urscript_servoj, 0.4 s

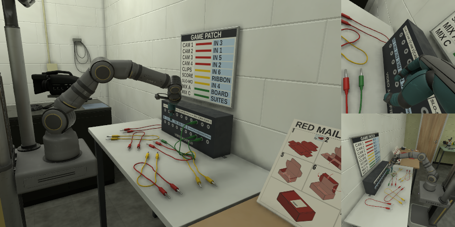R joints 28 36 20 75 31 60 -79, 575 -18 162, 0 8 -100, 60 80 6, 17, tips 13 19 104, 13 60 106, 5 36 62. Torso joints 534. Base. Camera -21 -996 459, 50 83 -24, 86 -51 1
servoj([0.4958, 0.6228, 0.3469, 1.3049, 0.5387, 1.0476, -1.3790])
rq_move(201)
set_thumb([0.013, 0.019, 0.104])
set_index([0.013, 0.060, 0.106])
set_middle([0.005, 0.036, 0.062])
set_torso([0.534])
set_base([0.000, 0.000, 0.0000])

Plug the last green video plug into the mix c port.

servoj([0.4952, 0.6604, 0.3038, 1.4031, 0.6733, 0.9225, -1.0636])
rq_move(202)
set_thumb([0.013, 0.019, 0.105])
